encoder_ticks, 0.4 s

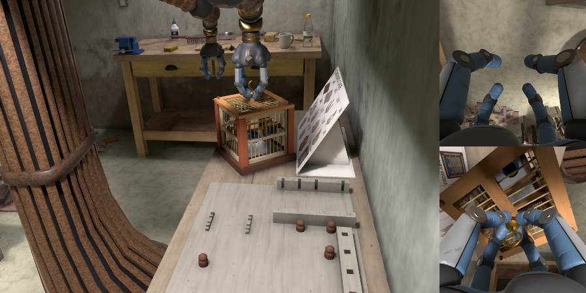R joints 7 84 -104 94 83 -77 -42, 579 150 250, -1 0 -100, -65 76 0, 15, tips 0 -17 178, 16 4 177, -4 18 177, -19 -3 178. L joints 40 68 93 54 -73 -74 35, 366 939 106, 0 1 -100, 67 -74 -1, 60, tips 0 40 179, 39 0 179, 0 -40 179, -40 0 179. Torso joints 491. Camera 584 -1123 673, -9 89 -44, 100 7 -7
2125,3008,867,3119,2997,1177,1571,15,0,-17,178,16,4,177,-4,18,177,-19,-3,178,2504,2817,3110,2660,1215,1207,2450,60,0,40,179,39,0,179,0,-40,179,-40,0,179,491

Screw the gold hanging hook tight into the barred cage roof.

2125,3009,867,3117,2999,1175,1576,4,0,-18,178,18,3,177,-4,19,178,-20,-3,178,2504,2817,3110,2660,1215,1207,2450,61,0,40,179,39,0,179,0,-40,179,-40,0,179,491
